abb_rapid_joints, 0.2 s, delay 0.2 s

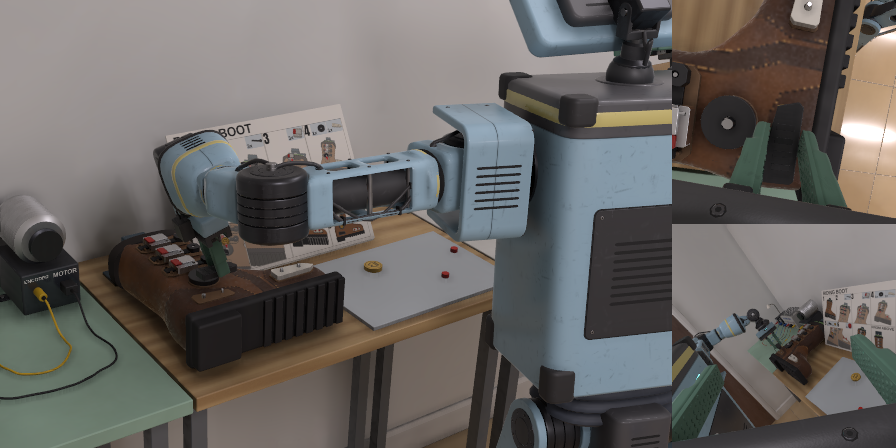R joints 46 47 4 123 -55 70 -3, 343 -204 486, 12 99 -7, 93 -14 -35, 110. L joints 93 112 -94 102 -72 80 -86, 222 595 166, 8 -29 -95, -95 -30 1, 25. Torso joints 514. Base. Camera -1331 857 978, 87 -26 -42, -27 -96 5
T_ROB_R: MoveAbsJ [45.6,47.5,4.5,122.5,-54.7,70.2,-2.9], vmax, fine, tool0;
T_ROB_R: g_MoveTo 110.0;
T_ROB_L: MoveAbsJ [93.3,111.6,-94.2,101.6,-72.3,80.0,-85.6], vmax, fine, tool0;
T_ROB_L: g_MoveTo 25.4;
Set_torso [514.1];
Set_base [0.0,0.0,0.0];

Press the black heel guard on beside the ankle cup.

T_ROB_R: MoveAbsJ [45.7,47.5,4.4,122.5,-54.7,70.2,-2.9], vmax, fine, tool0;
T_ROB_L: MoveAbsJ [92.4,112.0,-96.0,98.5,-72.3,79.1,-91.1], vmax, fine, tool0;
T_ROB_L: g_MoveTo 16.5;
